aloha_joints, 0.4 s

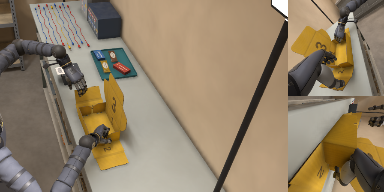R joints 44 46 -48 108 58 -42 -60, 609 -139 28, 80 0 -59, 0 100 0, 0, tips 12 35 107, 20 49 107, 7 45 58, -10 43 56, -22 42 50. L joints 85 55 -69 112 95 -64 -10, 502 138 149, 13 -4 -99, -42 90 -9, 70, tips 15 -4 125, 21 -90 126, 4 -90 125, -13 -90 122, -27 -88 109. Torso joints 612. Base. Camera 215 -1194 1260, 36 68 -64, 92 -39 10
[1.485, 0.959, -1.203, 1.957, 1.660, -1.125, -0.169, 0.73, 0.015, -0.004, 0.125, 0.021, -0.090, 0.126, 0.004, -0.090, 0.125, -0.013, -0.090, 0.122, -0.027, -0.088, 0.109, 0.766, 0.811, -0.829, 1.891, 1.011, -0.733, -1.053, 0.00, 0.012, 0.035, 0.107, 0.020, 0.049, 0.107, 0.007, 0.045, 0.058, -0.010, 0.043, 0.056, -0.022, 0.042, 0.050, 0.612, 0.000, 0.000, 0.000]

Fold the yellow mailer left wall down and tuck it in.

[1.362, 1.058, -1.097, 1.800, 1.949, -1.132, -0.790, 0.74, 0.015, -0.004, 0.125, 0.021, -0.090, 0.126, 0.004, -0.090, 0.125, -0.013, -0.090, 0.122, -0.027, -0.091, 0.108, 0.750, 0.799, -0.844, 1.854, 1.013, -0.706, -1.081, 0.00, 0.020, 0.055, 0.096, 0.023, 0.036, 0.096, 0.006, 0.045, 0.063, -0.010, 0.043, 0.056, -0.021, 0.042, 0.051, 0.612, 0.000, 0.000, 0.000]
